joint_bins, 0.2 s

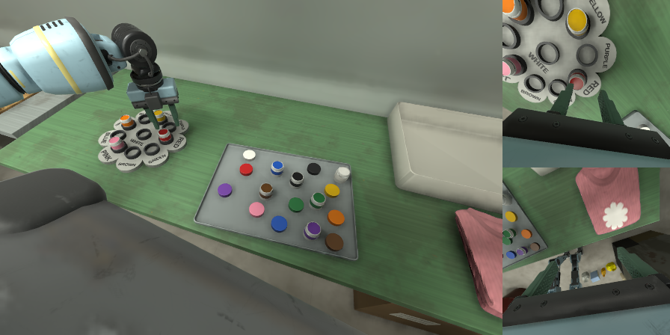R joints 146 65 -98 121 -69 100 -123, 394 -303 1083, 0 0 -100, 0 -100 0, 110. L joints 119 69 -95 93 -90 87 -117, 501 457 929, 0 1 -100, 63 -77 0, 47. Torso joints 414. Base. Head 25 52. Camera 178 32 1314, 56 26 -78, 42 -91 0

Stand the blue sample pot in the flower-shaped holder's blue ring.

127 128 128 128 128 128 128 255 132 115 121 141 129 125 154 108 129 128 128 128 128 128
